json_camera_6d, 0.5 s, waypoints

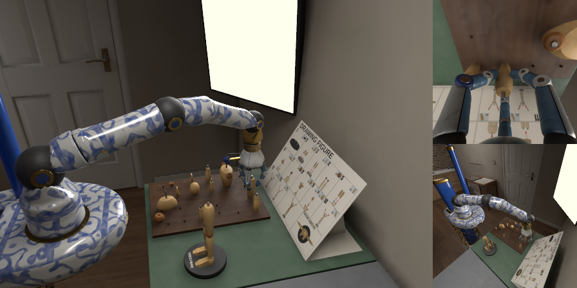R 126 145 1263, 2 87 49, 30 -47 83, 27, tips 0 -22 146, 17 9 146, -20 12 146. Base. Camera 828, -2 -87 -49
{"arm": {"position": [0.126, 0.145, 1.263], "rotation": [-0.954, -0.129, 0.270, 0.299, -0.471, 0.830], "gripper": 0.027, "thumb": [0.000, -0.022, 0.146], "index": [0.017, 0.009, 0.146], "middle": [-0.020, 0.012, 0.146]}, "base": [0.000, 0.000, 0.000]}

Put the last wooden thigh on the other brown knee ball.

{"arm": {"position": [0.118, 0.127, 1.239], "rotation": [-0.952, -0.133, 0.277, 0.307, -0.470, 0.828], "gripper": 0.011, "thumb": [0.000, -0.012, 0.142], "index": [0.004, 0.002, 0.139], "middle": [-0.006, 0.004, 0.140]}, "base": [0.000, 0.000, 0.000]}
